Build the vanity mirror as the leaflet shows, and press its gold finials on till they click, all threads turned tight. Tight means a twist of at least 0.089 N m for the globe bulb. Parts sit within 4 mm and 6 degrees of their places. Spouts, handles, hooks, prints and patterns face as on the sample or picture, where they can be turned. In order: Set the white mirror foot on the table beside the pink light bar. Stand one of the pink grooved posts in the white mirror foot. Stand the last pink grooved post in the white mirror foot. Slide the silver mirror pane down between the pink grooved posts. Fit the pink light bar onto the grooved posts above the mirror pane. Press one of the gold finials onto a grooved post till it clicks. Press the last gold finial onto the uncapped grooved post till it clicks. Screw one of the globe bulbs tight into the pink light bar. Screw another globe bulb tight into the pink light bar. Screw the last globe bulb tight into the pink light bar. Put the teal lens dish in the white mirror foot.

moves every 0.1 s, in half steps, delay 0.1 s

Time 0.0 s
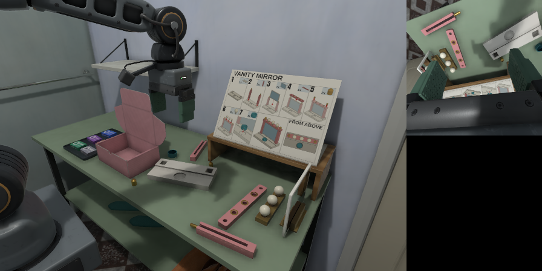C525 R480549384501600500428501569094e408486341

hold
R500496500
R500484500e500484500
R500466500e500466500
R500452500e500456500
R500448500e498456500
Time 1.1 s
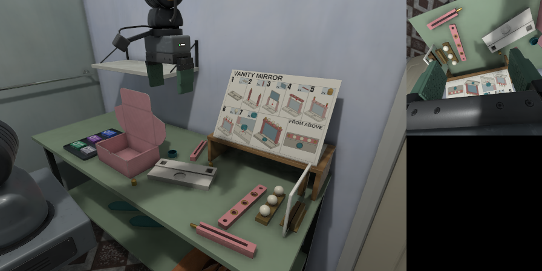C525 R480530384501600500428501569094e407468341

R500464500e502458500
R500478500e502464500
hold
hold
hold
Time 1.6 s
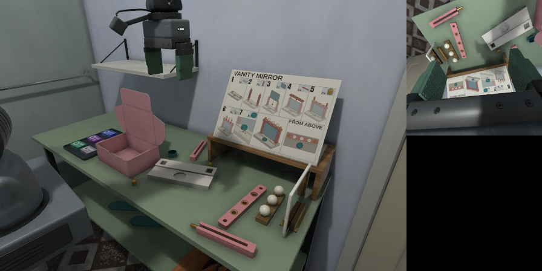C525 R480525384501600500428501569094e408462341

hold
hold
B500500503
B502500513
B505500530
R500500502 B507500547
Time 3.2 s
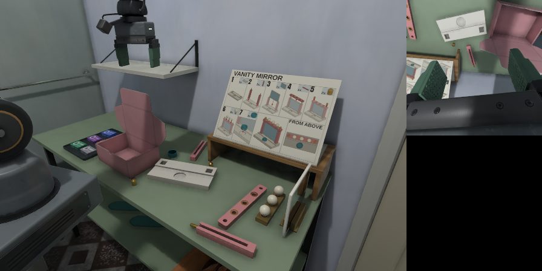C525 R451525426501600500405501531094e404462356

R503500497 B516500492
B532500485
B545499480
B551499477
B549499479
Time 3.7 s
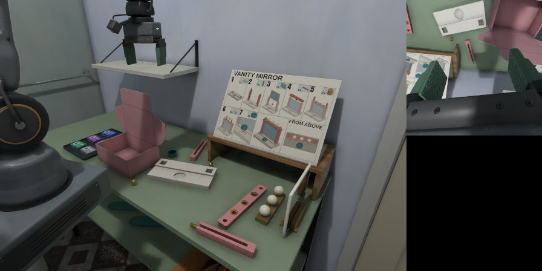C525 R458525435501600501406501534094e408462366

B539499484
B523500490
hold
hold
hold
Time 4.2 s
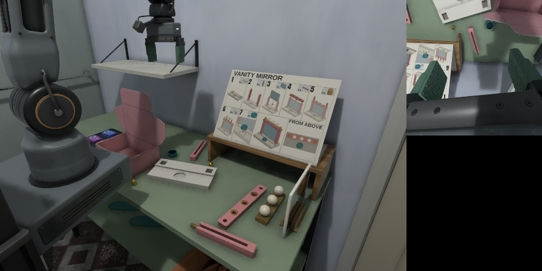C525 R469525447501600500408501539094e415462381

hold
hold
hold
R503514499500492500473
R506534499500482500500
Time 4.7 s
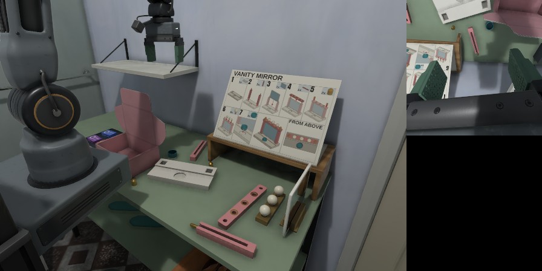C525 R468525447501600500408501539094e415462381

R509558497500472500500
R512578496500460500500
R515602496500448500500
R518616495500440500500
R521626495500436500500
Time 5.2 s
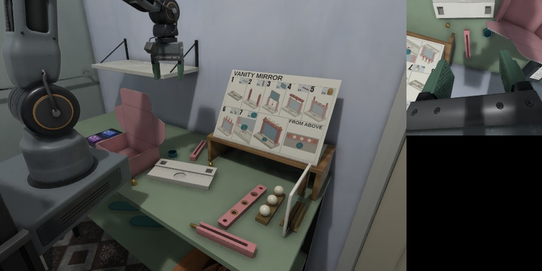C525 R471545446501600500400501504067e421463387

R521626495500434500500
R521624495500434500500
R519626493500434500500
R521626495501434498500
R521624495501434498500
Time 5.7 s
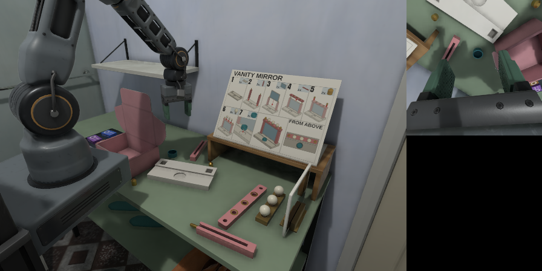C525 R477579445500600500415500447067e436471402

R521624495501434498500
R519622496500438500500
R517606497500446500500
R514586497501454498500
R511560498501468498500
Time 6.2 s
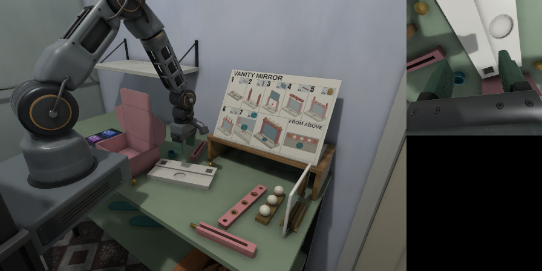C525 R482610443500600500456500410067e452487414

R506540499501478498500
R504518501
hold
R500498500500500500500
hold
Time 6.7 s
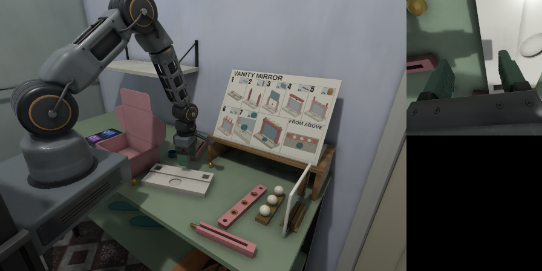C525 R483617443501600501468501405067e454491416

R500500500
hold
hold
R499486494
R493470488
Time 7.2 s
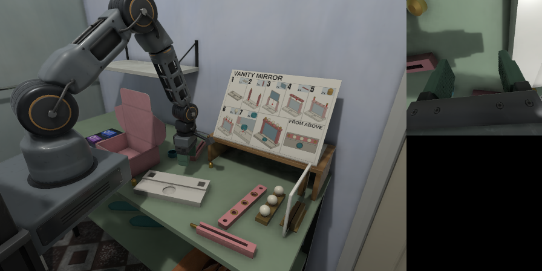C525 R483617443501600500468501405067e454491416

R490448479
R489432471
R488424468
R487428469
R491444477
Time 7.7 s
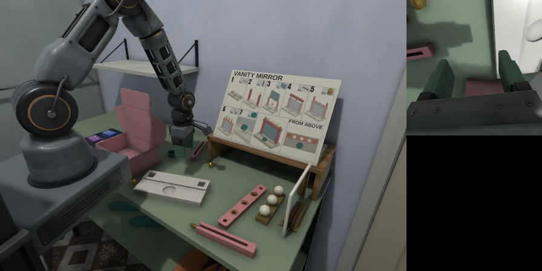C525 R480601436501600501468501405067e445477405

R495466487
R497484493
hold
hold
hold
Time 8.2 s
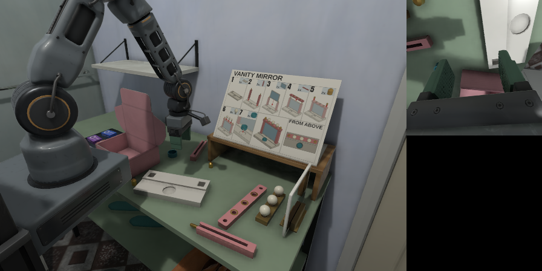C525 R479594434501600500468501405067e442474402

R500504500
R500518500e500518500
R500534500e500536500
R500548500e502546501
R500548500e503546502
R500546500e502544501
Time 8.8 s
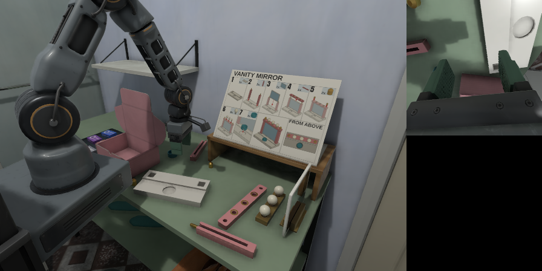C525 R479601434501600500468501405067e443480403

R500534500e495538497
R500516500e494522494
hold
hold
hold
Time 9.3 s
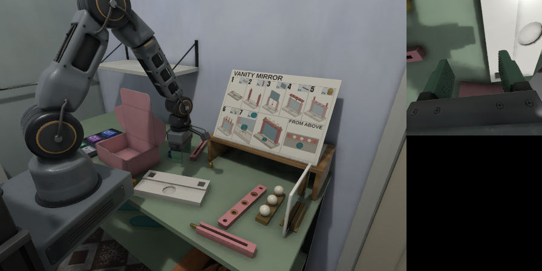C525 R479608434501600500468501405067e442488402

hold
R496508488
R492518476
R486532459500498500500
R484538453
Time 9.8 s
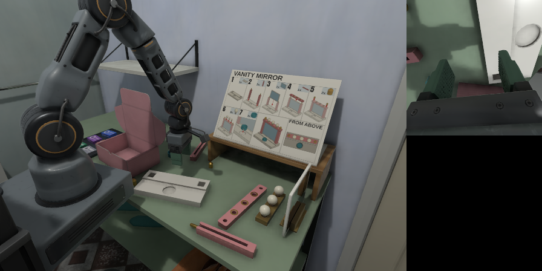C525 R478610431501600500468501405067e443488402

R486532457500498500500
R490522469
R494512484
hold
hold
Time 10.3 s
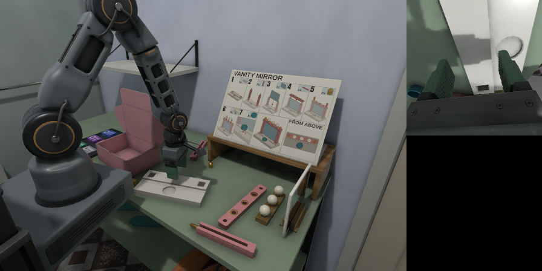C525 R475617422501600501470501405067e446490401

hold
R496510502
R491522503
R489530502
R494530501
R497528501
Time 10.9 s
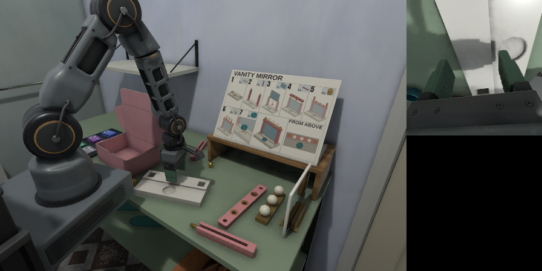C525 R474621423501600500470501405067e448492403

R500524500
R500514500
hold
hold
hold
R500500500500500500460
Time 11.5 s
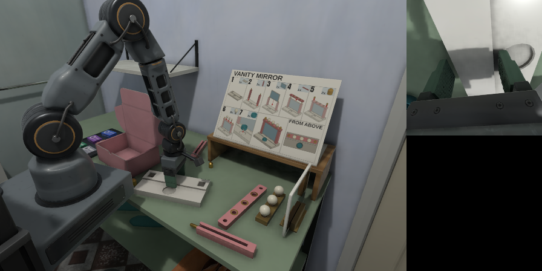C525 R473626423501600500470501405067e451495406

R500500500500500500460
R500500500500500500460
hold
R500500500500500500460
R500500500500500500460
R500500500500500500490
R500500500500500500490
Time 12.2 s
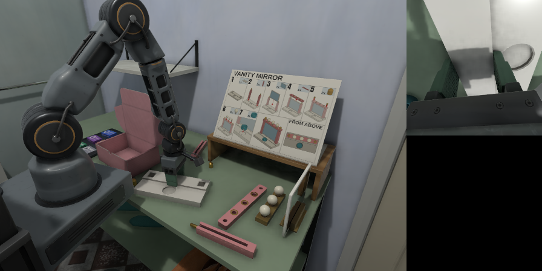C525 R473626423501600500470501405053e451495406

R500492500500500500490
R500478500
R507460497500506500500
R516446494497518501500
R530440491497534501500
R544452489497548501500
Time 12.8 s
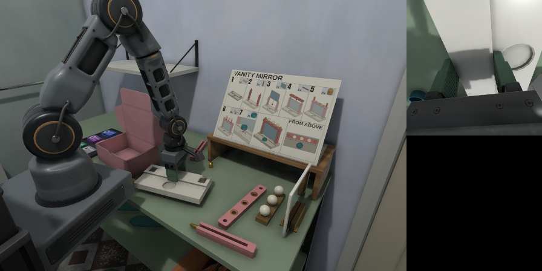C525 R477618422501600501457501410053e447490401

R556470485500562500500
R566482482499574502500
R569486479497580501500
R572488479497582501500
R571492481499582502500
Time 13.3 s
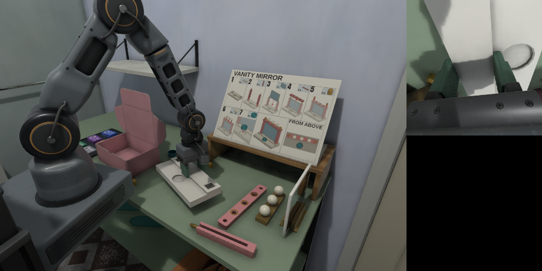C525 R494614417502600500409502458053e453492396

R571492481499580502500
R572494479499582502500
R569494479501580503500
R564500480501574503500
R556506485502564501500
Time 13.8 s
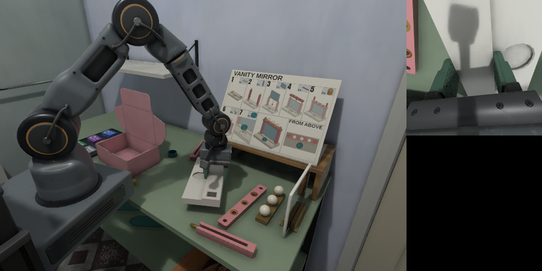C525 R511615412501600500403501524053e460497394

R542514488502550501500
R527524492501536503500
R515528496501520503500
R506526499502508501500
R500514500
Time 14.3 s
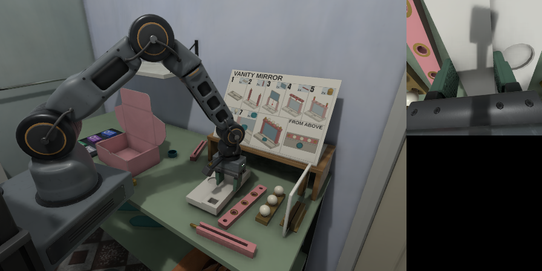C525 R520623409502600499418502557053e469505393

hold
hold
R498490499501500503500
R497490501502500504500
hold
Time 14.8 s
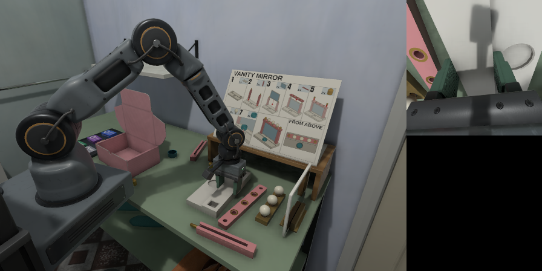C525 R520626409501600499418501557053e470508394

hold
R498492499
R498496499
R498500499
R499504502
R499506502
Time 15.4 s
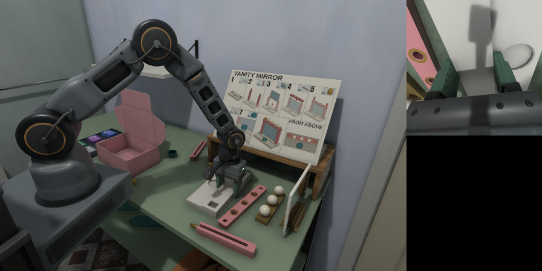C525 R520626409501600500418501557053e470508393

R500490500
hold
hold
hold
R498490499
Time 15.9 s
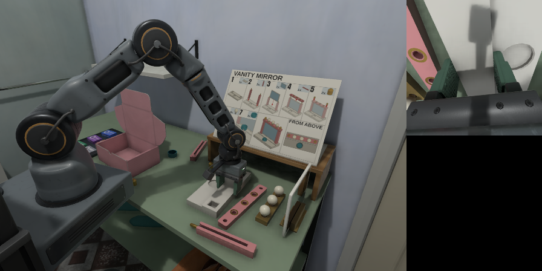C525 R520626409501600500418501557053e470508393

hold
hold
R497494501
R497504501500500500515
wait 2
R500504500
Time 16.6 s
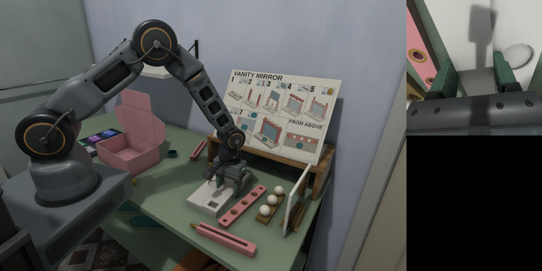C525 R520626409501600500418501557057e471508394

hold
hold
R498498499
R498484499
R497466501500502500475
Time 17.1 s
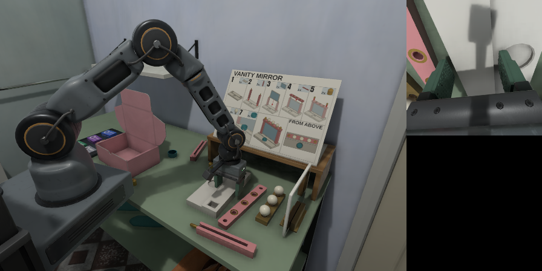C525 R520625409501600500418501557068e470507393

R496450507500506500500
R489448517500518500500
R479458531501534498500
R470474545501550498500
R462484559501566498500
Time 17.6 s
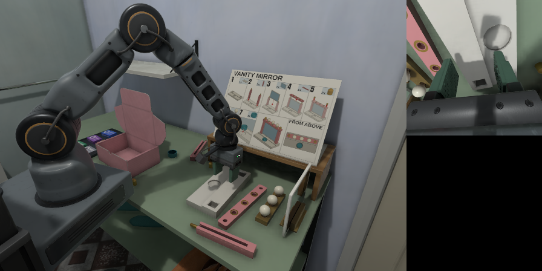C525 R516614415502600500433501575046e463500395

R454492568501578498500
R452496571502582497500
R454498568502580497500
R457498567502578497500
R455500566501576496500
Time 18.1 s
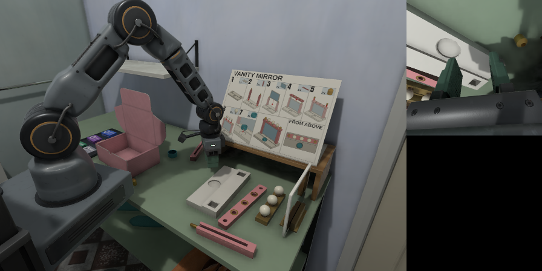C525 R504612433505600500498500600043e455497404

R453500565501576496500
R453500565499576497500
R454500565498574496500
R454502568496576495500
R456502572496578495500
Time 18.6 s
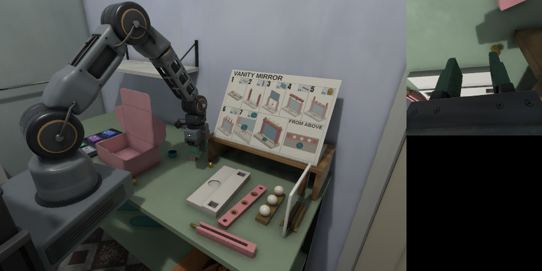C525 R491613451507600495561500579043e449499414

R465504577496582495500
R482506584498584496500
R501510588500584500500
R518514587502584501500
R526518583504580501500
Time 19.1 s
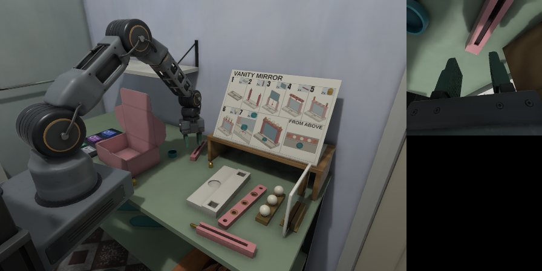C525 R488615473502599489599500516043e448510426

R527518574506572499500
R526514558503558499500
R519508540503540499500
R514506526503524499500
R507502512
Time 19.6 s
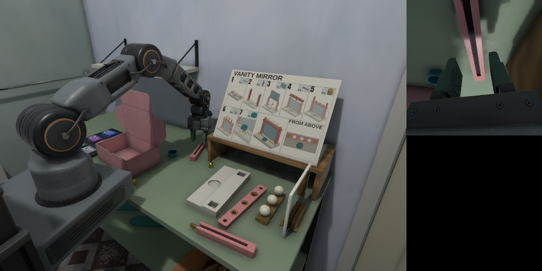C525 R493618486498600492596500471043e452522432

hold
hold
R498508496
R497520491
R496530488
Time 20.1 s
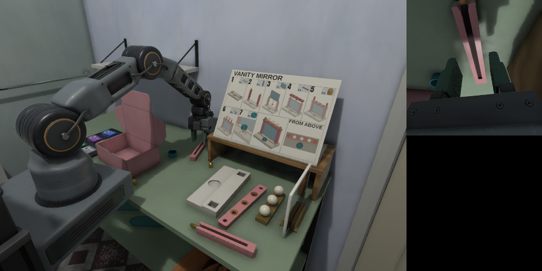C525 R493620486497600492595500469043e452524433

R496534488
R497536491
R499532494
R499526497
R500520500
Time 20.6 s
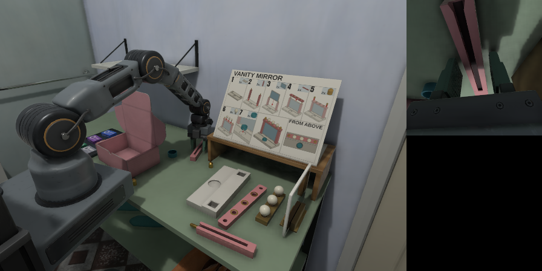C525 R493628484497600492595500469043e453527433

R500512500
R500504500
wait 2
R500500500500500500460
R500500500500500500460
R500500500500500500460
hold
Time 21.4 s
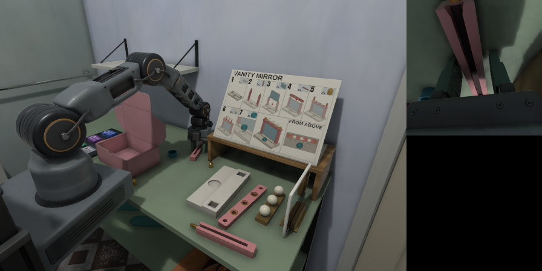C525 R493630484498600492595500469043e454529434

R500500500500500500460
hold
hold
hold
R500496500
R500486500
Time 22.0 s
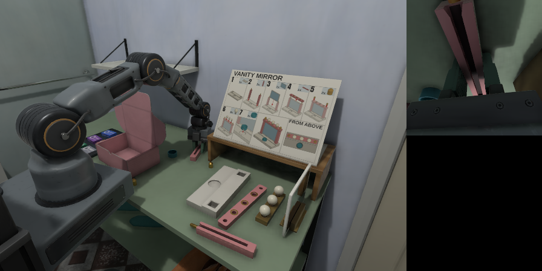C525 R493630484498600492595500469026e454529434

R498470499
R494452494503500499500
R489440488506498499500
R483436472515494496500
R479438452524492492500
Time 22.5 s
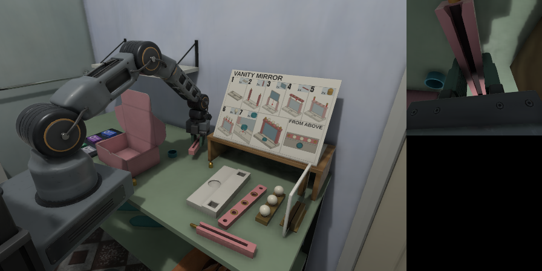C525 R491618481499600498596500471026e451515429

R478444432533490491500
R482450423537488491500
R489462427534490492500
R498470438529494493500
R506478451525496495500
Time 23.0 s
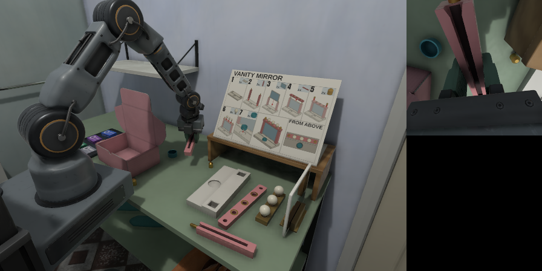C525 R487606465506596526598500478026e445496413

R514482458525498495500
R521486466525500495500
R526486469525502495500
R531486472526506494500
R536486471529508493500
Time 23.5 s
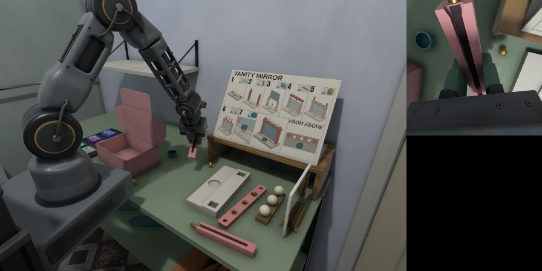C525 R492602455510588546598500478026e446490402

R547486469534510492500
R561484467542514488500
R581480458553520483500
R599476451559526477500
R611474443564530473500
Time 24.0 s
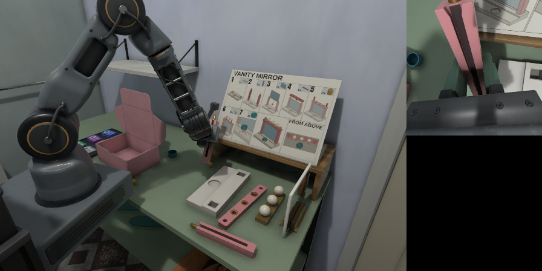C525 R511597444530558576593501463026e457494391

R609478443562530469500
R592488449553526471500
R573500460541520475500
R547518474527514482500
R528530483517510490500
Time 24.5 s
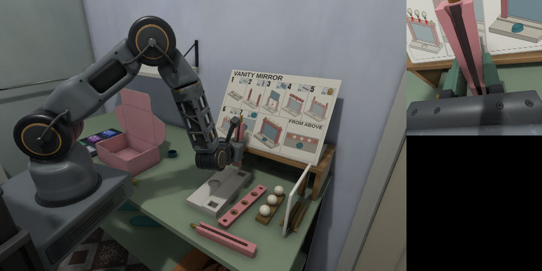C525 R532596432555514583583500445026e474510385

R513534492508504496500
R504528498
R499516502500500500500
R499506502
hold
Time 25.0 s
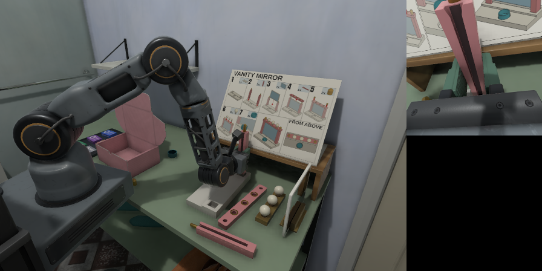C525 R534601430557509582582500443026e478516385

hold
hold
R499504502
R500510500
R500512500
R500510500
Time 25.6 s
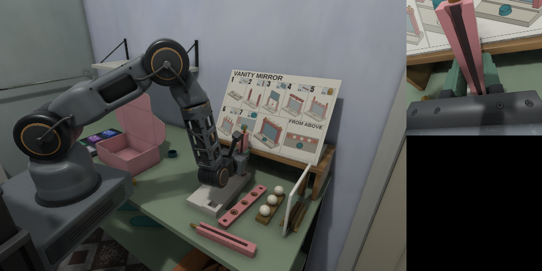C525 R534603431557510582582500443026e478517385

R500512500
R500512500
R500514500
R498514499
R497514501
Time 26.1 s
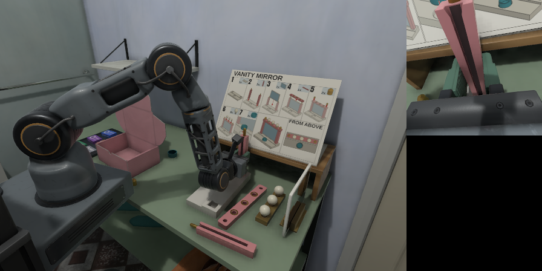C525 R534605431557509582582500443026e480520385

R499516502
R500516500
R500516500
R498514499
R497514501
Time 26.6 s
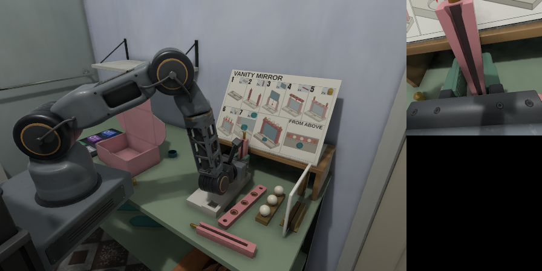C525 R534608431557509582582500443026e481523386

R499518502
R499524502
R499530502
R499534502
R503504502500500500500
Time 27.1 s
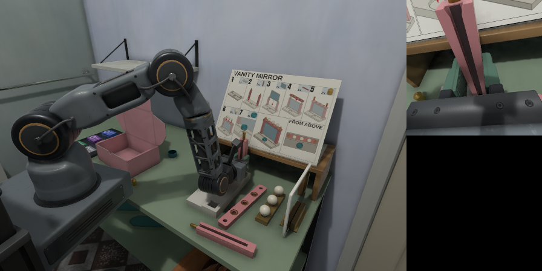C525 R534608430557507582582500443026e481524386

R503504502498500503500
hold
R499504502500500500500
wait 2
R497504501499498502500
R497504501498498503513
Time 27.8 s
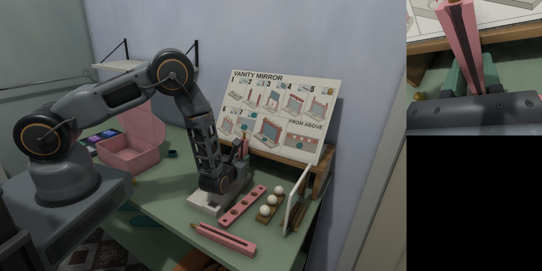C525 R534608431556509582582500443026e481523386

hold
hold
hold
hold
hold
